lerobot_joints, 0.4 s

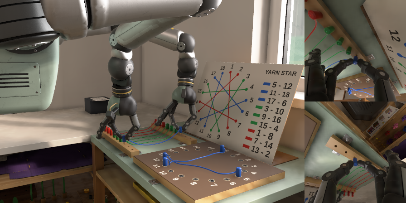R joints 102 -1 -105 118 -62 -9 65, 341 128 52, 10 25 -96, -80 59 7, 7, tips 0 -13 144, 23 80 144, 0 12 146, -23 86 142. L joints 104 26 -121 80 -66 32 -68, 567 161 52, -21 -18 -96, 84 -54 -8, 7, tips 0 13 145, 23 -88 141, 0 -11 146, -23 -85 142. Torso joints 665. Base. Camera 98 -721 313, 37 91 -17, 93 -37 0
{"right_j1.pos": 101.6, "right_j2.pos": -1.4, "right_j3.pos": -104.6, "right_j4.pos": 118.0, "right_j5.pos": -61.5, "right_j6.pos": -8.6, "right_j7.pos": 65.1, "right_grip.pos": 6, "right_thumb_x.pos": 0.0, "right_thumb_y.pos": -12.5, "right_thumb_z.pos": 144.5, "right_index_x.pos": 23.0, "right_index_y.pos": 79.7, "right_index_z.pos": 144.3, "right_middle_x.pos": 0.0, "right_middle_y.pos": 12.2, "right_middle_z.pos": 145.9, "right_ring_x.pos": -23.0, "right_ring_y.pos": 86.1, "right_ring_z.pos": 141.6, "left_j1.pos": 104.3, "left_j2.pos": 25.9, "left_j3.pos": -120.9, "left_j4.pos": 79.7, "left_j5.pos": -66.4, "left_j6.pos": 32.5, "left_j7.pos": -68.2, "left_grip.pos": 5, "left_thumb_x.pos": 0.0, "left_thumb_y.pos": 13.2, "left_thumb_z.pos": 144.6, "left_index_x.pos": 23.0, "left_index_y.pos": -87.8, "left_index_z.pos": 140.6, "left_middle_x.pos": 0.0, "left_middle_y.pos": -11.3, "left_middle_z.pos": 146.5, "left_ring_x.pos": -23.0, "left_ring_y.pos": -84.8, "left_ring_z.pos": 141.8, "t1.pos": 664.6, "forward.pos": 0.0, "left.pos": 0.0, "turn_left.pos": 0.0}

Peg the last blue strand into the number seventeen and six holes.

{"right_j1.pos": 103.6, "right_j2.pos": -0.6, "right_j3.pos": -102.1, "right_j4.pos": 119.1, "right_j5.pos": -63.0, "right_j6.pos": -6.2, "right_j7.pos": 66.3, "right_grip.pos": 0, "right_thumb_x.pos": 0.0, "right_thumb_y.pos": -3.6, "right_thumb_z.pos": 140.2, "right_index_x.pos": 23.0, "right_index_y.pos": 77.6, "right_index_z.pos": 145.5, "right_middle_x.pos": 0.0, "right_middle_y.pos": -2.7, "right_middle_z.pos": 139.5, "right_ring_x.pos": -23.0, "right_ring_y.pos": 85.6, "right_ring_z.pos": 141.6, "left_j1.pos": 106.3, "left_j2.pos": 26.1, "left_j3.pos": -120.3, "left_j4.pos": 80.4, "left_j5.pos": -68.1, "left_j6.pos": 33.7, "left_j7.pos": -68.1, "left_grip.pos": 0, "left_thumb_x.pos": 0.0, "left_thumb_y.pos": 2.9, "left_thumb_z.pos": 140.5, "left_index_x.pos": 23.0, "left_index_y.pos": -82.6, "left_index_z.pos": 142.6, "left_middle_x.pos": 0.0, "left_middle_y.pos": 5.2, "left_middle_z.pos": 139.4, "left_ring_x.pos": -23.0, "left_ring_y.pos": -77.9, "left_ring_z.pos": 144.7, "t1.pos": 664.7, "forward.pos": 0.1, "left.pos": -0.1, "turn_left.pos": 0.0}
